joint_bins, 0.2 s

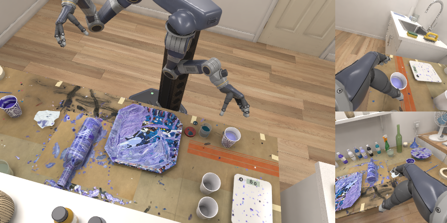R joints 28 50 -27 112 67 -97 46, 449 -58 1066, -17 68 -72, 97 26 1, 96, tips 15 -12 123, 21 106 124, 4 106 125, -13 107 122, -28 104 102. L joints 39 -20 78 135 22 -67 68, -31 559 948, 40 69 -60, 86 -50 -1, 96, tips 15 12 123, 21 -106 124, 4 -106 125, -13 -107 122, -28 -104 102. Torso joints 520. Camera 625 857 1784, -38 -44 -81, -84 52 12

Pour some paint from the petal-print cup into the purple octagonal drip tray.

128 128 128 128 128 128 128 255 128 128 128 128 128 128 128 128 128 128 128 128 128 128 128 159 107 101 112 150 161 117 255 128 128 128 128 128 128 128 128 128 128 128 128 128 128 128 128
